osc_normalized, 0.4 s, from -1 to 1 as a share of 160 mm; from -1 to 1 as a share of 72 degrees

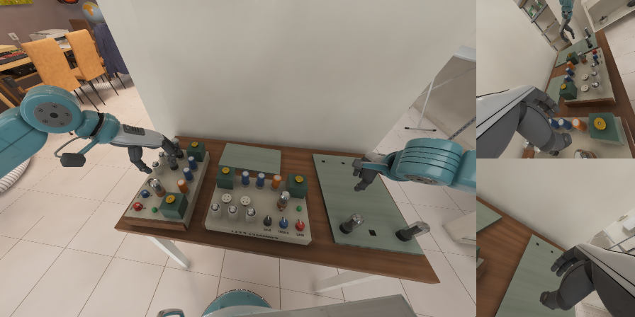R 395 -405 147, 1 0 -100, 82 -57 0, 43, tips 15 18 124, 22 76 125, 4 76 125. L 460 175 215, 1 0 -100, -43 90 0, 45, tips 15 -17 124, 21 -77 125, 4 -77 125. Base. Head -6 47. Camera 145 -9 551, 68 -7 -73, -11 -99 0

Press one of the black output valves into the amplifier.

[-0.357, -0.436, -0.053, -0.002, 0.001, 0.108, 0.11, 0.000, 0.000, 0.000, 0.000, 0.000, 0.000, 0.000, 0.000, 0.000, 0.000, 0.000, 0.000, 0.000, 0.000, 0.000, 0.07, 0.000, 0.000, 0.000, 0.000, 0.000, 0.000, 0.000, 0.000, 0.000, 0.000, 0.000, 0.000, 0.000, 0.000]
